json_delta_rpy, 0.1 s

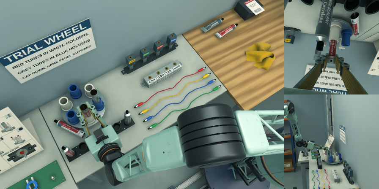R 684 746 1074, 95 0 -31, 0 100 0, 30. Base. Camera 263 751 2099, 31 -24 -92, -53 -85 4

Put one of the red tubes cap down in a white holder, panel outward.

{"arm": {"grip": 0.25}}
